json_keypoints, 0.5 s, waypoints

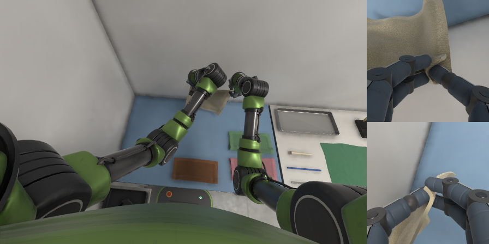R 651 -197 1078, 34 0 -94, -85 -42 -31, 0, tips 0 -4 141, 12 5 144, -12 7 144. L 655 -5 1077, 34 0 -94, 35 93 13, 0, tips 0 10 144, 12 -4 145, -12 -5 145. Base. Head 6 63. Camera 98 5 1758, 45 5 -89, 10 -99 0
{"right": {"points": [609.6, -197.1, 1191.1, 659.3, -192.7, 1081.5, 642.3, -201.2, 1075.2], "thumb": [0.0, -4.5, 141.0], "index": [11.5, 5.2, 143.6], "middle": [-11.5, 6.5, 144.1]}, "left": {"points": [613.6, -5.7, 1189.9, 658.1, 4.0, 1078.5, 651.1, -14.6, 1075.9], "thumb": [0.0, 9.9, 144.0], "index": [11.5, -4.2, 145.3], "middle": [-11.5, -4.5, 145.2]}, "base": [0.0, 0.0, 0.000], "head": [0.101, 1.100]}

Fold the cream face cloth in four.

{"right": {"points": [572.4, -197.3, 1135.5, 620.9, -192.7, 1025.4, 603.9, -201.4, 1019.4], "thumb": [0.0, 15.7, 128.3], "index": [11.5, -11.5, 134.8], "middle": [-11.5, -11.7, 134.6]}, "left": {"points": [583.1, -6.1, 1134.6, 623.9, 4.0, 1021.7, 616.8, -14.5, 1019.3], "thumb": [0.0, -18.5, 126.1], "index": [11.5, 18.0, 132.9], "middle": [-11.5, 16.9, 132.8]}, "base": [0.0, -0.3, 0.000], "head": [0.103, 1.100]}
